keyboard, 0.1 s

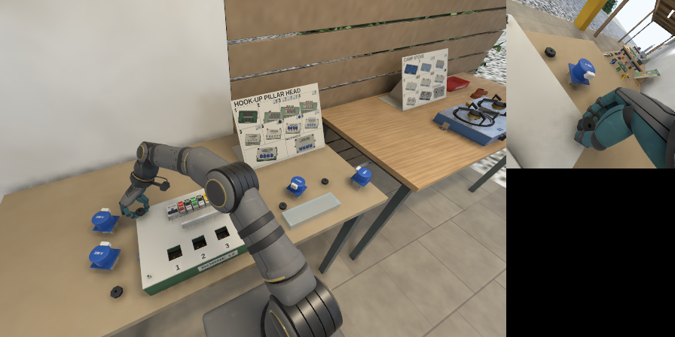R -365 583 391, 0 100 2, -81 1 -59, 19, tips 13 22 104, 18 53 105, 3 54 106. Base. Camera 663, 0 70 71, 100 0 0

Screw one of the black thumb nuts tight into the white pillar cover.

> s1 e6 x15
